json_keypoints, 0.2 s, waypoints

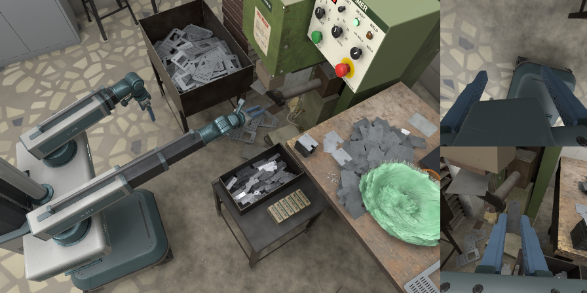R 911 24 911, 85 32 -43, 36 -93 1, 19. L 445 313 775, 0 0 -100, 34 -94 0, 80. Camera 494 -677 2008, 15 47 -87, 93 -37 -5
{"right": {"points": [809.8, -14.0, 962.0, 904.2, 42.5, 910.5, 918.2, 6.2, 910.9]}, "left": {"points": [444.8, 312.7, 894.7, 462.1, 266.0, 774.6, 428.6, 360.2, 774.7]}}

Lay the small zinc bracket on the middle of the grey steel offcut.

{"right": {"points": [811.1, 31.4, 963.7, 907.8, 83.3, 914.2, 915.7, 65.0, 914.3]}, "left": {"points": [444.7, 312.6, 894.6, 462.1, 265.9, 774.5, 428.5, 360.1, 774.7]}}
